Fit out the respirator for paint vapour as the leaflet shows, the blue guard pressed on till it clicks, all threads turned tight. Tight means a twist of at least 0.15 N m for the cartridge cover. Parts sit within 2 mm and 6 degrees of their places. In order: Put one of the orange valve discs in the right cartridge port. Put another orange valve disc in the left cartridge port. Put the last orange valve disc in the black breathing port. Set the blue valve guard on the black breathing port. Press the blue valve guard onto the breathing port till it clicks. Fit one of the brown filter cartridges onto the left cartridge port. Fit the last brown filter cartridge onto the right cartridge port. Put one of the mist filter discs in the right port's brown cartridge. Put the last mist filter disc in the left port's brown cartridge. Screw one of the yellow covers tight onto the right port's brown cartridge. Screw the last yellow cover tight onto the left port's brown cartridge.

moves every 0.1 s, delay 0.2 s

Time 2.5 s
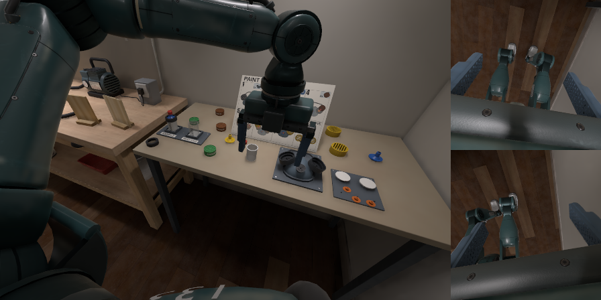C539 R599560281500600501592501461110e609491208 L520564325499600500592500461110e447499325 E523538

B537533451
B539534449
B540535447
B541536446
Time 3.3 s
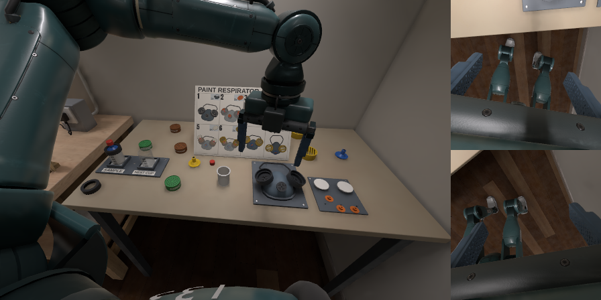C539 R599560281500600501592501461110e610491207 L520564325499600500592500461110e446499322 E523538

B536531453
B533529458
B529526462
B525523466
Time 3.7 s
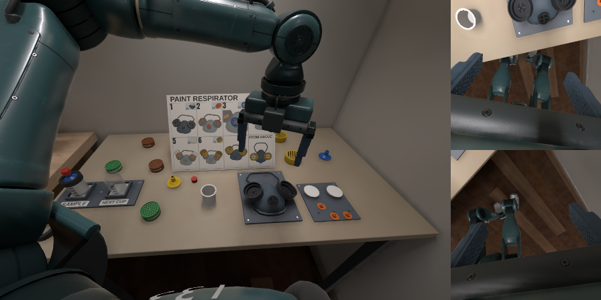C539 R599560280500600501592501461110e610491207 L520564325499600499592500461110e446499322 E523538

B521519471
B517516477
B512511484
B507507490
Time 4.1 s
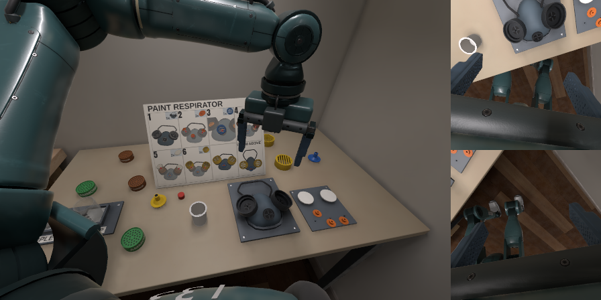C539 R599560280500600501592501461110e610491207 L520564325499600499592500461110e446498322 E523538

hold
hold
hold
hold
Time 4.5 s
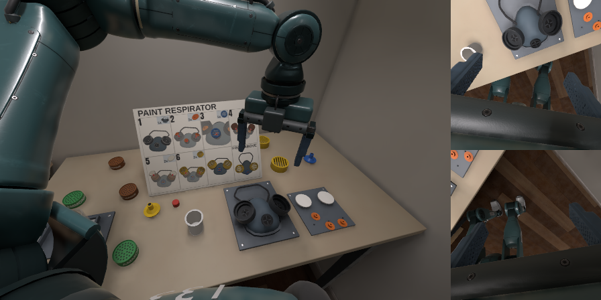C539 R599560280500600501592500461110e610491207 L520564325499600499592500461110e446498322 E523538

hold
R501503493 L484502502500504500500
R503506485 L467504504500508500500
R503508479 L453505505500511500500
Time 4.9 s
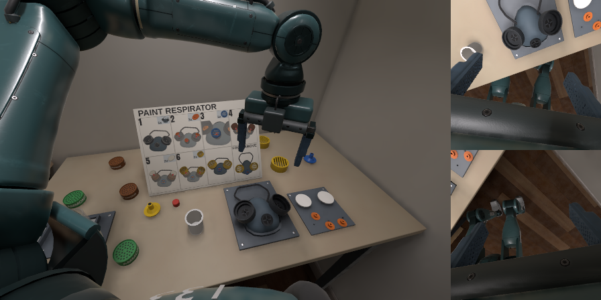C539 R599560280500600501592500461110e610491207 L520564325499600499592500461110e446498322 E523538

R504509477 L447505506500512500500e447510495
R505510476 L445506506500513500500e445513491
R505510475 L444506506500513501500e446518489
R504510475 L443506506500513501500e446522485
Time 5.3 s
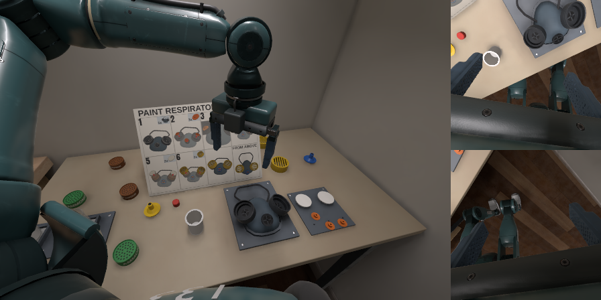C539 R601563272500600501592501461110e612496199 L502566327500600499585500448110e428502322 E523538

R504510475 L444506506500513501500
R504510475 L444506507501513501500
R505510475e498516476 L443506507500513501500
R505510476e494511477 L443506507500513501500
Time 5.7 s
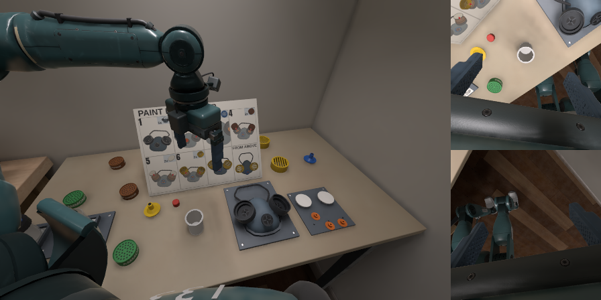C539 R603568262500600501592501461110e615505188 L478569329500600499573500432110e404512315 E523538

R504509475 L443506507500513501500
R504510475499500500500 L443506506500513501500
R504510475 L443505506500513501500
R504510475 L443506507500513501500
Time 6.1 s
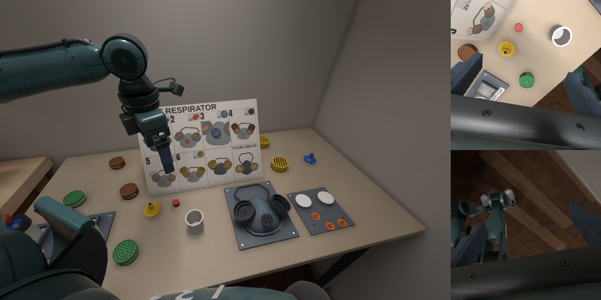C539 R605573250499600502592501461110e611511174 L451572332500600499557499418110e382532300 E523538

R505509475499499499500 L443506507500513501500
R505509475 L443506507500513501500
R505509475 L443506507501513501500
R505510474 L442506507501513501500
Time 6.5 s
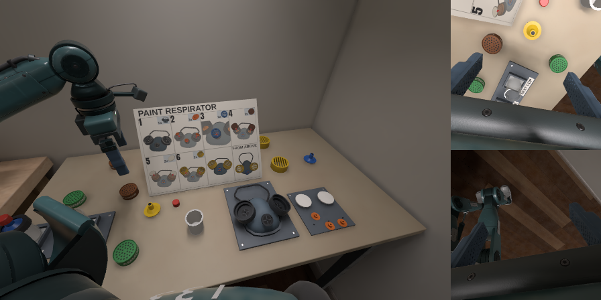C539 R607577239500600501592500461110e602508165 L427574335500600500539499408110e374547286 E523538

R505510476499500500500e482502483 L445505506500512501500e494510476
R504507481e488507486 L455504505500510501500e495500482
R503505487e492507489 L468502504500507501500e497497488
R501503493e496504494 L483501503500504501500
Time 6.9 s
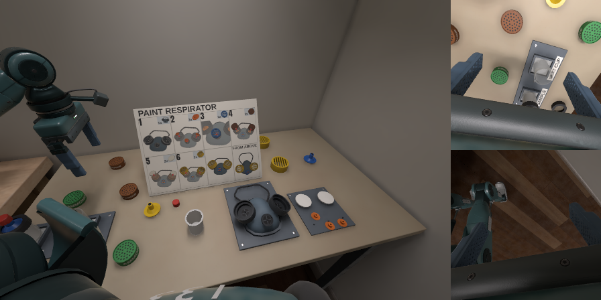C539 R609581230500600501592500461110e595507159 L406577337501600500524500403110e372553278 E523538

R500501497
hold
hold
R502505514
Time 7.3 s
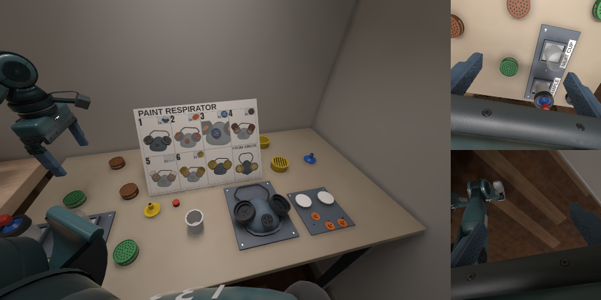C539 R609582226500600500592500461110e593509156 L397577338500600500517500401110e371552274 E523538

R503512529500500500487
R500519539
R493522542500501500479
R483521543
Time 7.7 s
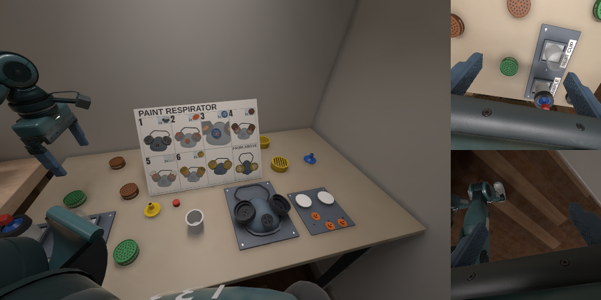C539 R610585232500600500592500461106e600511161 L397577338500600500517500401110e371552274 E523538

R476519542501500500484
R474516540
R475513538501500500483
R475512540
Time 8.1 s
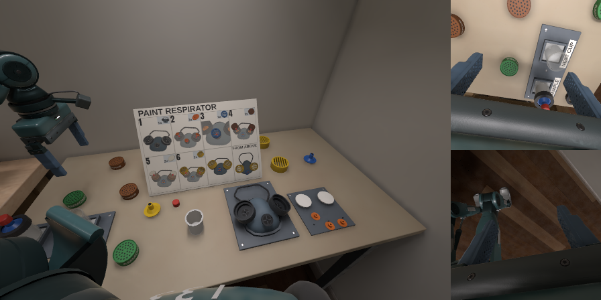C539 R604593250500600499592500461076e619528178 L397577338500600500517500401110e371552274 E523538

R475511544501501500483e504572564
R474511546e498548566
R474510546500499500484e496524562
R476509546e495508557
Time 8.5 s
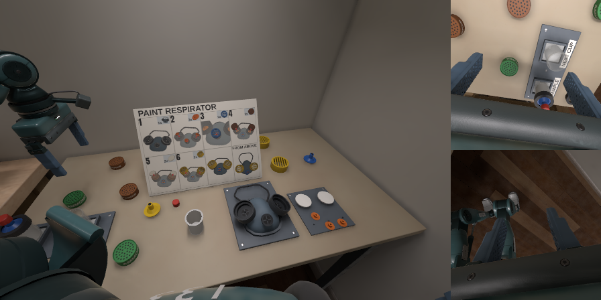C539 R594598267500600500592500461050e626560202 L397577338500600500517500401110e371552274 E523538

R477509547500499500486e493499555
R477510547e492493551
R478509546501500500500e488495547
R479509547
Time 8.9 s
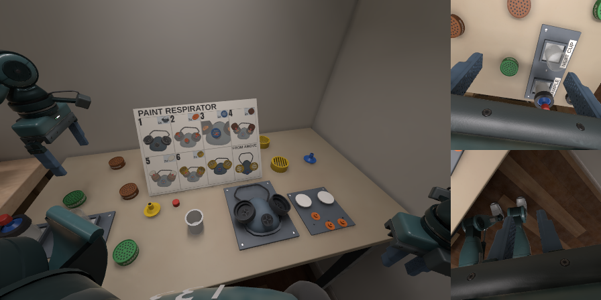C539 R583603287500600499592500461025e624566227 L397577338500600500517500401110e371552274 E523538

R479509547
R479509547
R480509547
R483508540
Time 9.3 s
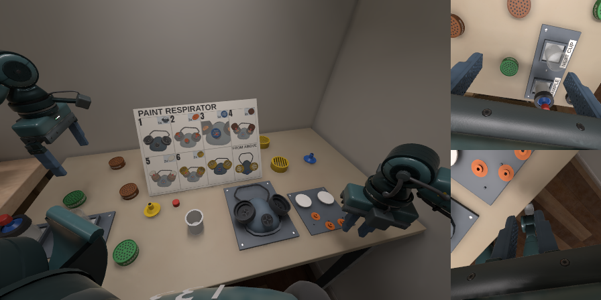C539 R574606307500600499592500461024e617566248 L397577338500600500517500401110e371552274 E523538

R488506529
R493503517
hold
hold
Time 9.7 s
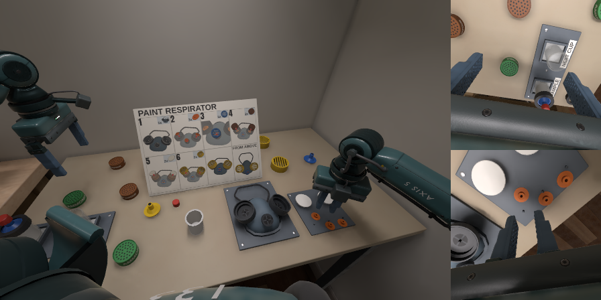C539 R567609324500600500592500461024e607566262 L397577338500600500517500401110e371552274 E523538

hold
R503518501
R505533502
R504533501
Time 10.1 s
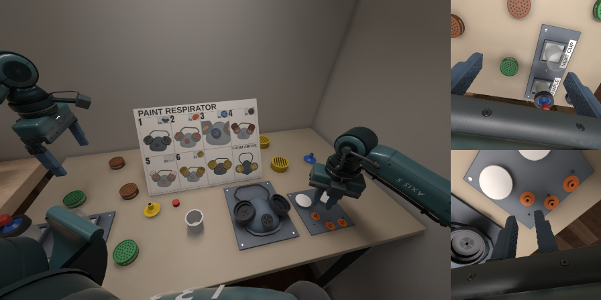C539 R567610326500600500592500461024e606567263 L397577338500600500517500401110e371552274 E523538

R502522501500500500497
R500513500
R500508500500500500497
R500506500
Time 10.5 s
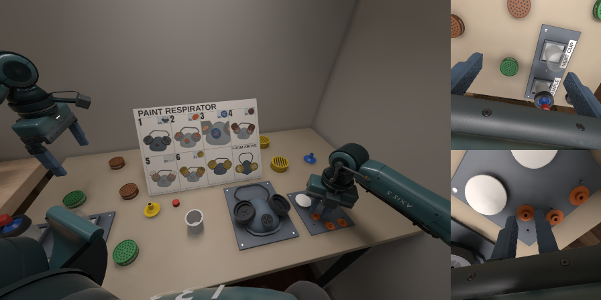C539 R568622327500600500592500461021e605571261 L397577338500600500517500401110e371552274 E523538

R500505500
hold
hold
R500499500500500500497
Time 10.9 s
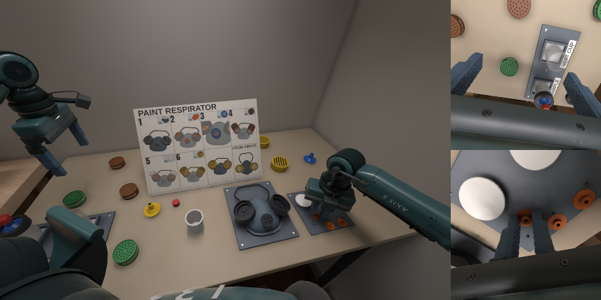C539 R568625327500600500592500461018e604572261 L397577338500600500517500401110e371552274 E523538

hold
R500500500500500500497
hold
R500500500500500500497
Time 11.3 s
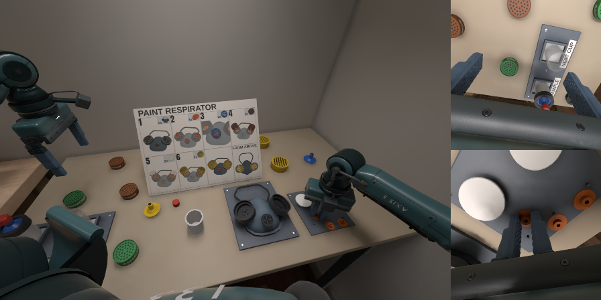C539 R568625327500600500592500461015e604572261 L397577338500600500517500401110e371552274 E523538

hold
hold
hold
R500493500
R499484500
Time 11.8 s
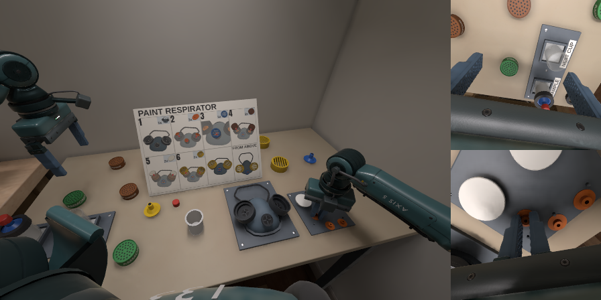C539 R568625327500600500592500461011e604572261 L397577338500600500517500401110e371552274 E523538

R494476501499500504500
R485472502498500509500
R473470504497500513500
R463472505497500515500
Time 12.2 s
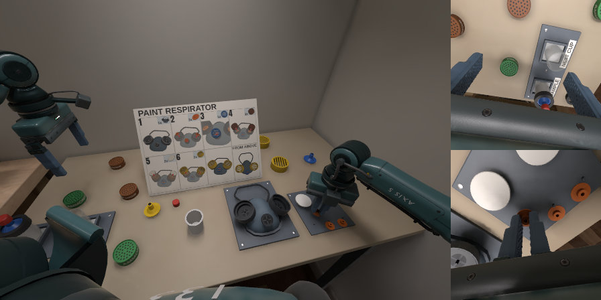C539 R565616327494600499592505461011e605569263 L397577338500600500517500401110e371552274 E523538

R455479505496500516500
R453487505496500516500e480509513
R461497503497500513500
R473504501498500509500
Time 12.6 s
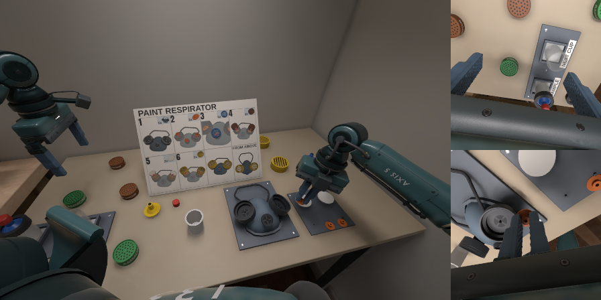C539 R547606329471595493589524460011e598570268 L397577338500600500517500401110e371552274 E523538

R486504501
hold
R500501500
hold
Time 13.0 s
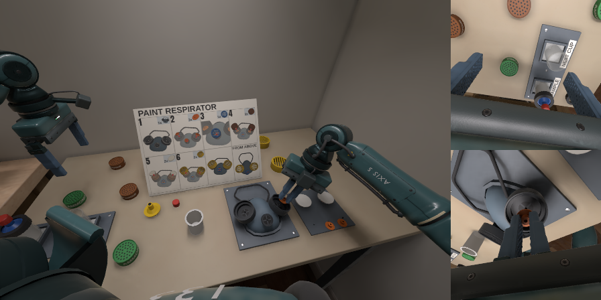C539 R540607329464593492586530460011e595572270 L397577338500600500517500401110e371552274 E523538

hold
R500500500
R499503500501500501500
R497510499502501501500
R496513499
R496511499
R496509499
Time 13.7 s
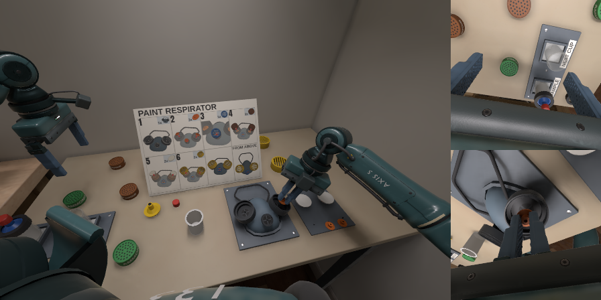C539 R540609329463593493586532460011e595574269 L397577338500600500517500401110e371552274 E523538

R497507499
R498505500501500500508
hold
hold
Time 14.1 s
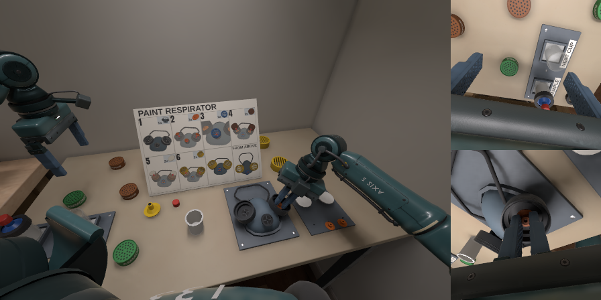C539 R538614329463593494586532460011e595576268 L397577338500600500517500401110e371552274 E523538

hold
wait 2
R504489501
R510479501
R518480498501498497500
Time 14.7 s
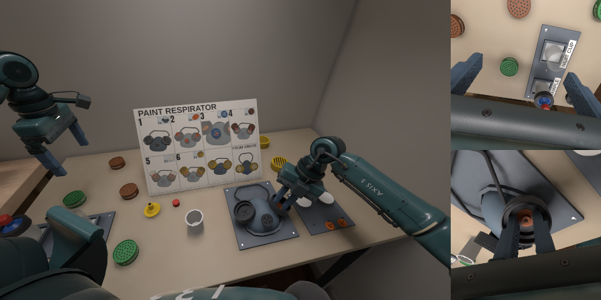C539 R538614329463593494586532460019e595575268 L397577338500600500517500401110e371552274 E523538

R526489494502496493503
R535496491503494490500
R542501488504492489504
R544506487504492488500
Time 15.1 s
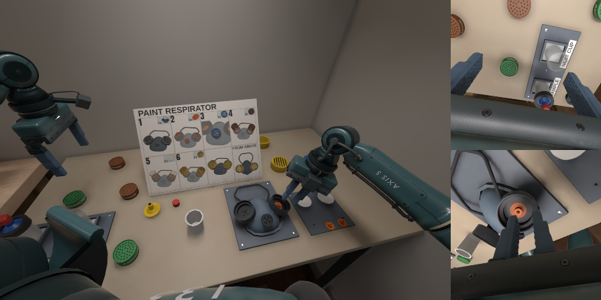C539 R545607328468594495588528463019e599571267 L397577338500600500517500401110e371552274 E523538

R543511487503492488500
R541517488503492488500
R537521489503492488500
R527520492502494491500e507506487
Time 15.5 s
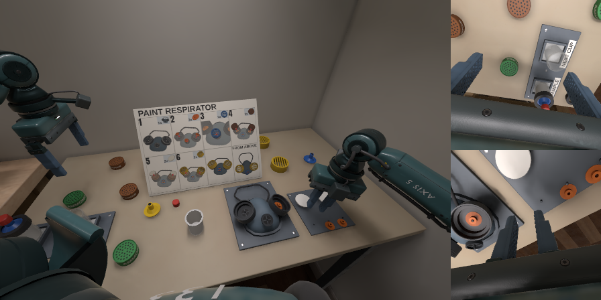C539 R563609323485599498596514475023e608568260 L397577338500600500517500401110e371552274 E523538

R516516495501496494500e503505493
R508510498500497496500e501503497
hold
hold
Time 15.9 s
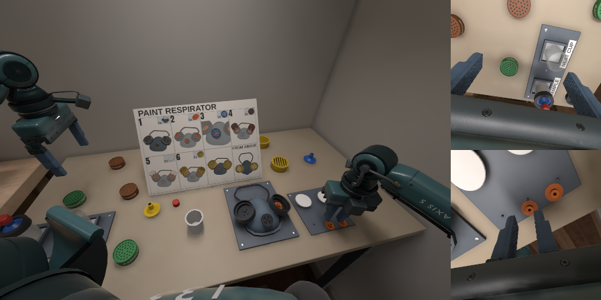C539 R575618319498600500599502484023e612570254 L397577338500600500517500401110e371552274 E523538

R499500500
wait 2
R500508500
R500516500500500500497
R500515500
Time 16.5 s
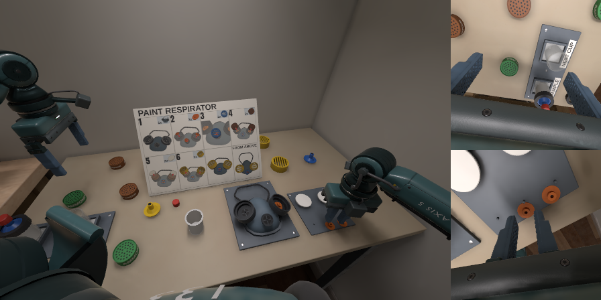C539 R576618319500600500599500485023e612570254 L397577338500600500517500401110e371552274 E523538

R500509500
R500506500
R500504499
R500502500
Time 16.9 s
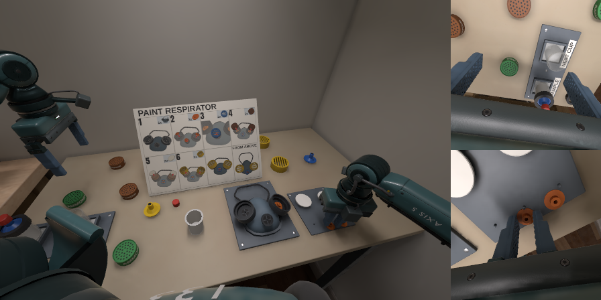C539 R576624319500600500599500485020e611572253 L397577338500600500517500401110e371552274 E523538

R500501500500501500497
hold
R500500500500500500497
hold
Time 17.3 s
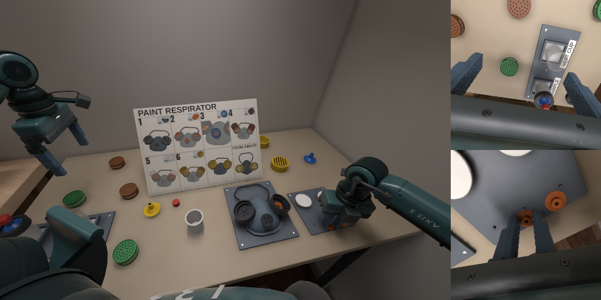C539 R576625319500600500599500485017e611572253 L397577338500600500517500401110e371552274 E523538

R500500500500500500497
hold
R500500500500500500497
hold
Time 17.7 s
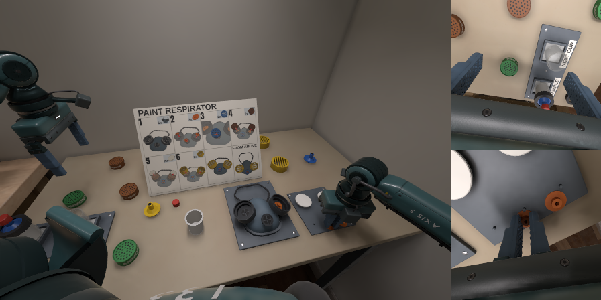C539 R576625319500600500599500485011e611572253 L397577338500600500517500401110e371552274 E523538

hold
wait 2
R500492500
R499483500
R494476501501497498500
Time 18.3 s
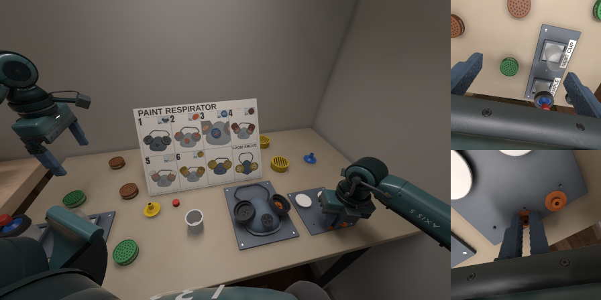C539 R576625319500600500599500485011e611572253 L397577338500600500517500401110e371552274 E523538

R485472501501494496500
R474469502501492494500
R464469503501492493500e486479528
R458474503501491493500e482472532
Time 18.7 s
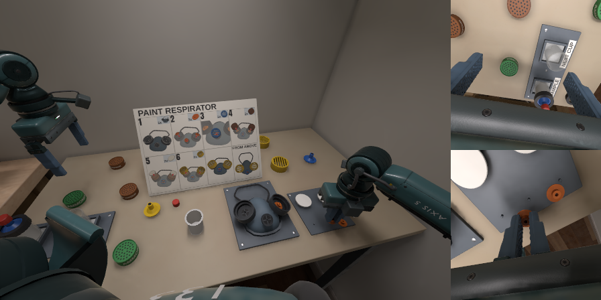C539 R573616319503600501599497489011e611568256 L397577338500600500517500401110e371552274 E523538

R456478503500491493500e479465533
R453483503500490493500e472467534
R451487503500490493500e466469533
R451491502500491493500e460472531
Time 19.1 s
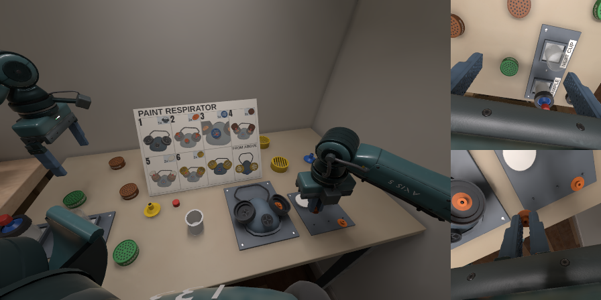C539 R556605320513599503599487502011e603558269 L397577338500600500517500401110e371552274 E523538

R451493503500491493500e456474528
R450497503499491493500e451481525
R450502503499491493500e447485521
R452508503499491493500e447491516
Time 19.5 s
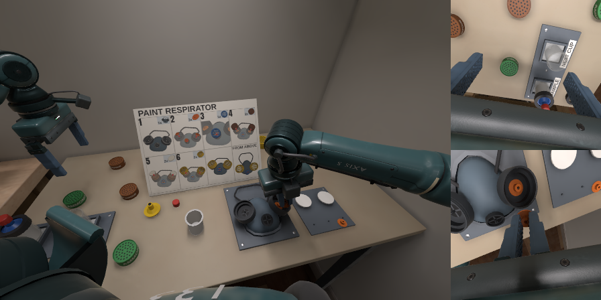C539 R535600321524597505596476515011e587545282 L397577338500600500517500401110e371552274 E523538

R455513503499491493500
R467516502499493495500
R480516502499495497500
R493510501
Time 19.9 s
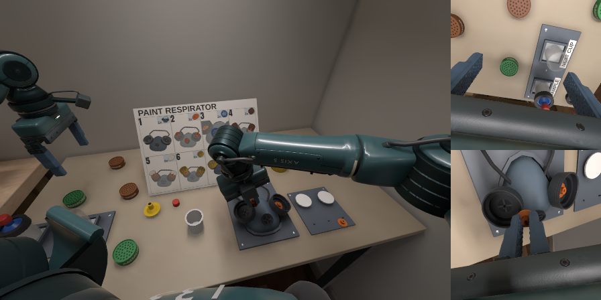C539 R514603323534594507590466528011e563541290 L397577338500600500517500401110e371552275 E523538

R498504500
R500501500500500500500
R500500500
R501501500
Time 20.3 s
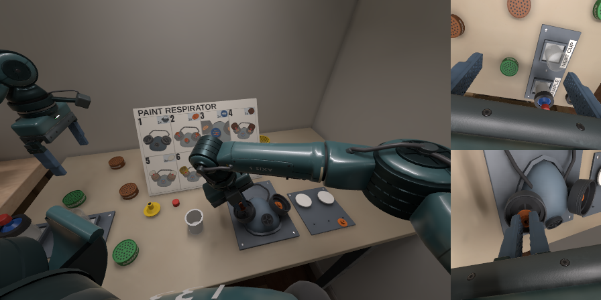C539 R509608323536593508587463533011e556543290 L397577338500600500517500401110e371552275 E523538

R503507499
R506514499
R506514500501500500500
R504511501
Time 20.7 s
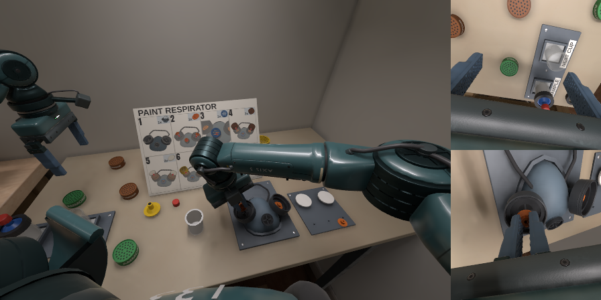C539 R510609323536593508587463533011e557544290 L397577338500600500517500401110e371552275 E523538

R503508500
R502506500500500501509
R501503500
R500501500500500500500
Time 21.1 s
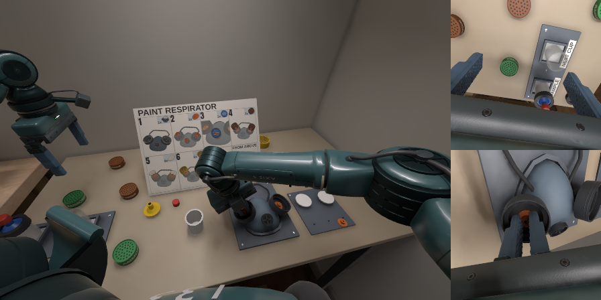C539 R512614323537593508587463532011e558546290 L397577338500600500517500401110e371552275 E523538

hold
hold
hold
R496489499
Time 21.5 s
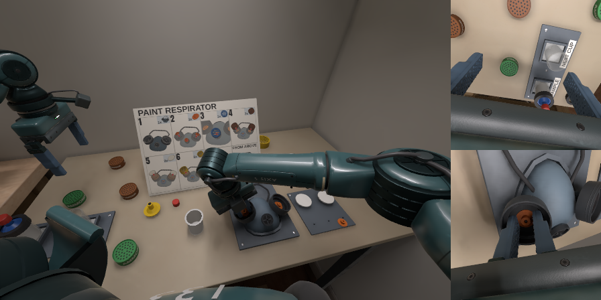C539 R512615323536593508587463532020e559547290 L397577338500600500517500401110e371552274 E523538

R494479499500501500500
R506475499501505502500
R523479499502510505500
R540483499504514507500
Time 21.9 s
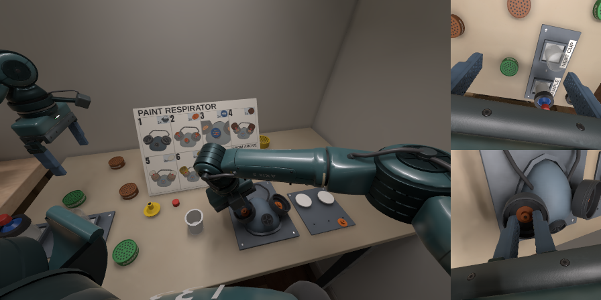C539 R510610323536593508587463532020e558545290 L397577338500600500517500401110e371552274 E523538

R549488499504516508503
R553493499503518508500
R554498499503518507500
R554502499503518507500
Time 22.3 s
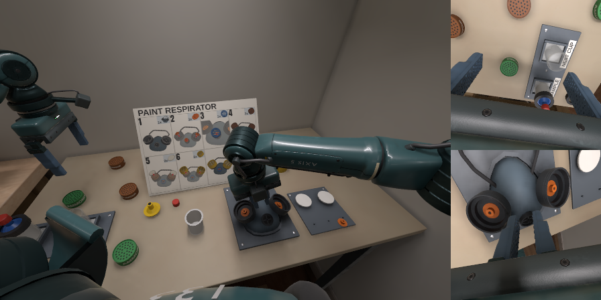C539 R525603322528596507595471513021e576540287 L397577338500600500517500401110e371552275 E523538

R555504499502518508500
R554507499501518508500
R553510499501518507500
R553513499501519506500
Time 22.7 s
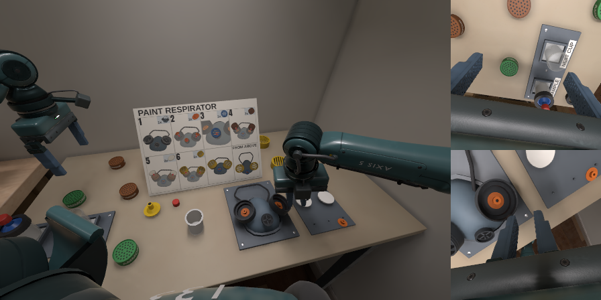C539 R549603322518598504597482486023e598542275 L397577338500600500517500401110e371552274 E523538

R552516499500519507500
R549522498500518507500
R545526498499518506500
R533526499499515505500
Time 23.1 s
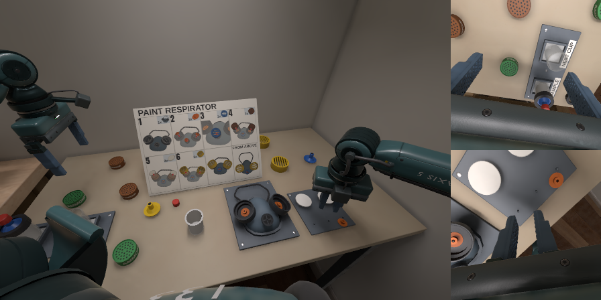C539 R571608321508600502591493459023e612546262 L397577338500600500517500401110e371552275 E523538

R520521500500510504500
R509512500500505501500
hold
hold
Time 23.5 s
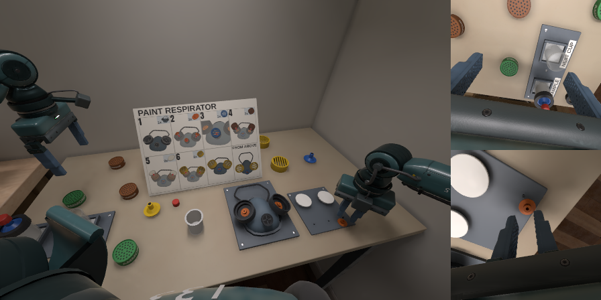C539 R586618321500600500580500440023e617551254 L397577338500600500517500401110e371552274 E523538

hold
hold
R499506501
R499512501500500500497
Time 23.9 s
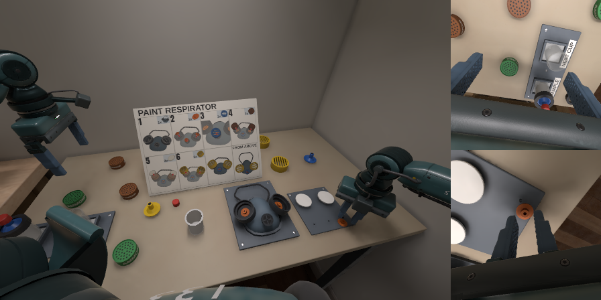C539 R586619321500600500579500439023e617552254 L397577338500600500517500401110e371552274 E523538

R499513500
R500509500
R500506500
R500504500
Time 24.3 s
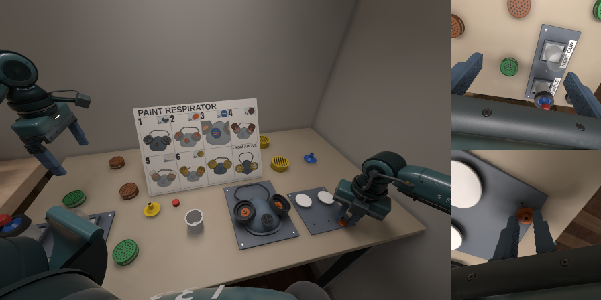C539 R586624321500600500579500439020e616554255 L397577338500600500517500401110e371552275 E523538

hold
R501501500
R501501500500500500497
R500500500
